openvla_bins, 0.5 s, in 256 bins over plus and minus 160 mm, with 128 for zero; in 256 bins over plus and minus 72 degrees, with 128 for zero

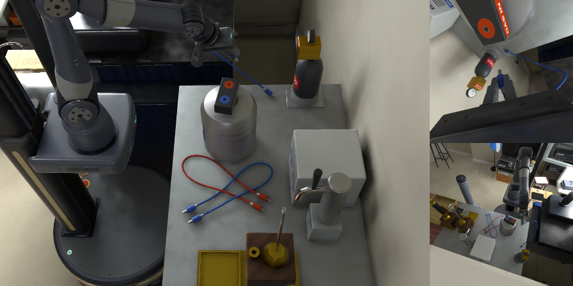R 54 -272 1385, 53 22 82, -84 -2 55, 14. Base. Camera 2097, -4 -55 -83

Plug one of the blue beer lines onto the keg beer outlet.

115 199 62 163 127 163 1 128 128 128
